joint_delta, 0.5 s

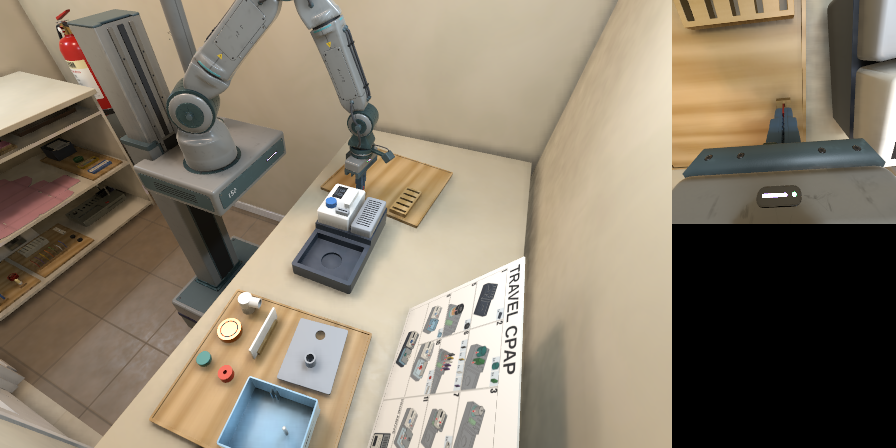R joints -32 40 -11 119 19 23 14, 462 171 42, 0 1 -100, -14 -99 0, 1. Torso joints 536. Base. Camera 749 -572 679, -32 63 -71, 90 43 -2

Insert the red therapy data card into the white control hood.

R525364450513438621461499 B500500500
